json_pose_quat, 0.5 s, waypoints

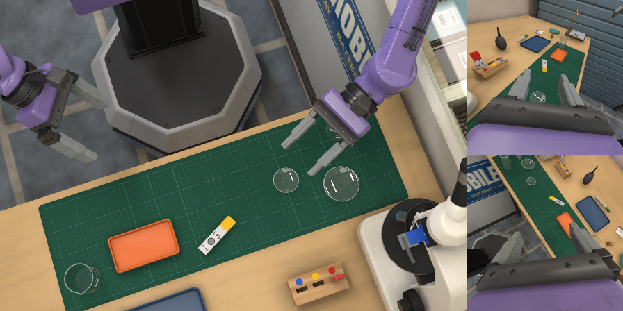R 394 -183 1020, 47 50 -73, 87 -41 28, 94. L 530 138 931, 38 -87 -32, -92 -40 2, 56. Camera 738 -53 1999, -23 7 -97, 32 95 -1
{"right": {"position": [0.394, -0.183, 1.020], "rotation": [0.073, -0.760, -0.538, -0.359], "gripper": 0.094}, "left": {"position": [0.530, 0.138, 0.931], "rotation": [0.325, 0.681, -0.440, 0.486], "gripper": 0.056}}

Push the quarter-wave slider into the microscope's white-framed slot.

{"right": {"position": [0.393, -0.183, 1.020], "rotation": [0.073, -0.759, -0.538, -0.359]}, "left": {"position": [0.582, -0.007, 0.880], "rotation": [0.255, 0.746, -0.445, 0.425], "gripper": 0.038}}
